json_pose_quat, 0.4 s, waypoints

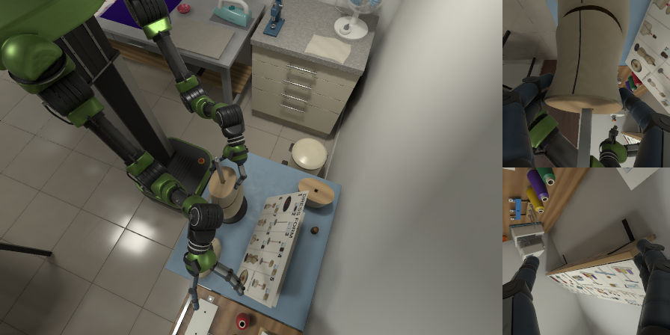R 733 -554 1116, 70 -58 -41, 71 63 31, 126, tips 0 -73 146, 12 72 147, -12 72 147. L 580 -195 1050, -11 -64 -76, 99 -17 0, 81, tips 0 50 145, 12 -47 146, -12 -50 146. Base. Camera 804 -492 1921, -16 39 -91, 92 39 1
{"right": {"position": [0.733, -0.554, 1.116], "rotation": [0.533, 0.419, 0.729, -0.091], "gripper": 0.126, "thumb": [0.000, -0.073, 0.146], "index": [0.012, 0.072, 0.147], "middle": [-0.012, 0.072, 0.147]}, "left": {"position": [0.580, -0.195, 1.050], "rotation": [0.224, 0.717, 0.603, -0.268], "gripper": 0.081, "thumb": [0.000, 0.050, 0.145], "index": [0.012, -0.047, 0.146], "middle": [-0.012, -0.050, 0.146]}, "base": [0.000, 0.000, 0.000]}

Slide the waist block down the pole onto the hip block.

{"left": {"position": [0.581, -0.195, 1.039], "rotation": [0.224, 0.716, 0.604, -0.268], "gripper": 0.086, "thumb": [0.000, 0.053, 0.145], "index": [0.012, -0.050, 0.146], "middle": [-0.012, -0.052, 0.146]}, "base": [0.000, 0.000, -0.001]}
